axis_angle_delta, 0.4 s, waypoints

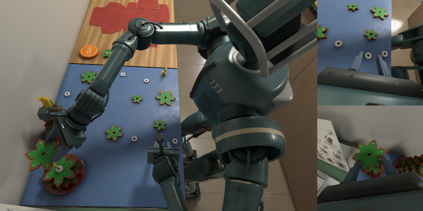R 592 197 224, 61 37 -70, 52 -85 1, 61. L 249 107 58, -1 -71 -70, -100 2 0, 39. Base. Camera 308 422 829, -5 -55 -84, -100 -1 6

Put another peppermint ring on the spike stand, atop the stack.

right position: 0.5 0.3 -0.8; gripper: 5.2
left position: 0.1 -1.4 -1.7
base: 0.0 0.0 0.0
